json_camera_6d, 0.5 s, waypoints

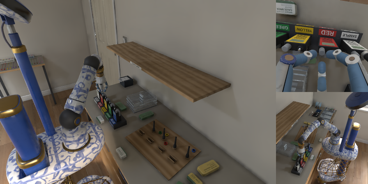R -304 -6 1465, 2 86 52, -14 -51 85, 23, tips 0 -21 146, 16 10 146, -16 9 146. Base. Camera 915, -2 -86 -51
{"arm": {"position": [-0.304, -0.006, 1.465], "rotation": [-0.989, 0.094, -0.111, -0.143, -0.509, 0.849], "gripper": 0.023, "thumb": [0.000, -0.021, 0.146], "index": [0.016, 0.010, 0.146], "middle": [-0.016, 0.009, 0.146]}, "base": [0.000, 0.000, 0.000]}

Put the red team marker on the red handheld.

{"arm": {"position": [-0.304, -0.017, 1.460], "rotation": [-0.989, 0.095, -0.115, -0.147, -0.505, 0.850], "gripper": 0.028, "thumb": [0.000, -0.022, 0.147], "index": [0.020, 0.011, 0.147], "middle": [-0.019, 0.011, 0.146]}, "base": [0.000, 0.000, 0.000]}
